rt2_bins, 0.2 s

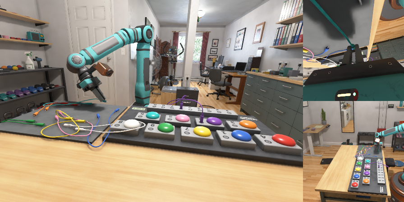R 512 -15 63, -13 59 -80, -98 -18 3, 11. Base. Camera 1115 511 289, -89 -35 -29, -38 92 3

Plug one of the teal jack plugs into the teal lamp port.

0 135 148 134 97 126 75 255 128 128 128
